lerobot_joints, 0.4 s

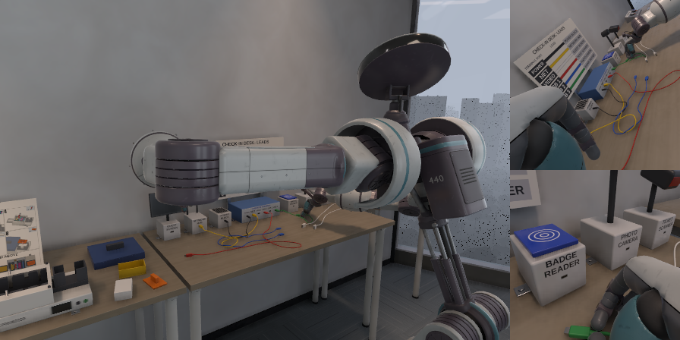R joints 62 41 -45 81 15 -60 101, 900 -362 800, 41 28 -87, 58 -81 1, 0, tips 24 43 133, 28 68 136, 9 54 88. L joints 58 95 -38 108 -55 48 129, 596 482 1088, 16 -10 -98, -60 78 -18, 10, tips 22 -37 154, 23 -79 155, 9 -55 93. Torso joints 481. Base. Camera -472 917 1425, 81 -55 -18, -56 -83 0
{"right_j1.pos": 61.5, "right_j2.pos": 40.8, "right_j3.pos": -45.1, "right_j4.pos": 81.2, "right_j5.pos": 15.5, "right_j6.pos": -59.7, "right_j7.pos": 100.6, "right_grip.pos": 0, "right_thumb_x.pos": 24.4, "right_thumb_y.pos": 43.0, "right_thumb_z.pos": 133.0, "right_index_x.pos": 28.0, "right_index_y.pos": 68.0, "right_index_z.pos": 136.3, "right_middle_x.pos": 8.9, "right_middle_y.pos": 53.7, "right_middle_z.pos": 88.0, "left_j1.pos": 57.8, "left_j2.pos": 94.5, "left_j3.pos": -38.2, "left_j4.pos": 108.2, "left_j5.pos": -54.9, "left_j6.pos": 48.5, "left_j7.pos": 128.5, "left_grip.pos": 8, "left_thumb_x.pos": 22.0, "left_thumb_y.pos": -36.8, "left_thumb_z.pos": 153.7, "left_index_x.pos": 23.2, "left_index_y.pos": -78.9, "left_index_z.pos": 155.0, "left_middle_x.pos": 8.7, "left_middle_y.pos": -54.6, "left_middle_z.pos": 93.1, "t1.pos": 481.2, "forward.pos": 0.0, "left.pos": 0.0, "turn_left.pos": 0.0}

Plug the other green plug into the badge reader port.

{"right_j1.pos": 61.6, "right_j2.pos": 39.7, "right_j3.pos": -43.9, "right_j4.pos": 82.8, "right_j5.pos": 12.1, "right_j6.pos": -65.5, "right_j7.pos": 105.0, "right_grip.pos": 0, "right_thumb_x.pos": 25.1, "right_thumb_y.pos": 48.4, "right_thumb_z.pos": 131.2, "right_index_x.pos": 28.3, "right_index_y.pos": 62.0, "right_index_z.pos": 133.5, "right_middle_x.pos": 8.9, "right_middle_y.pos": 53.8, "right_middle_z.pos": 81.2, "left_j1.pos": 57.8, "left_j2.pos": 94.5, "left_j3.pos": -38.2, "left_j4.pos": 108.2, "left_j5.pos": -54.9, "left_j6.pos": 48.5, "left_j7.pos": 128.5, "left_grip.pos": 8, "left_thumb_x.pos": 21.8, "left_thumb_y.pos": -36.9, "left_thumb_z.pos": 153.7, "left_index_x.pos": 22.3, "left_index_y.pos": -79.5, "left_index_z.pos": 154.9, "left_middle_x.pos": 8.9, "left_middle_y.pos": -54.6, "left_middle_z.pos": 92.9, "t1.pos": 481.3, "forward.pos": 0.1, "left.pos": 0.0, "turn_left.pos": 0.0}
